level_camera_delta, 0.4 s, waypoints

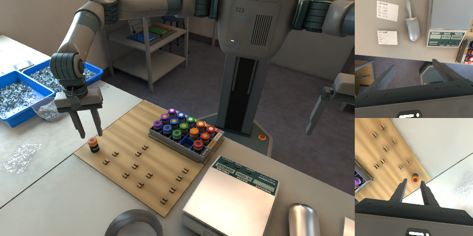R -297 590 584, 1 100 0, -98 1 -17, 46. L 419 452 434, 0 100 0, -93 0 36, 128. Base. Camera 689, 0 67 75, 100 0 0

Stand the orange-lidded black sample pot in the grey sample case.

R495537496499500501500 L500500500500500500500 B500500500
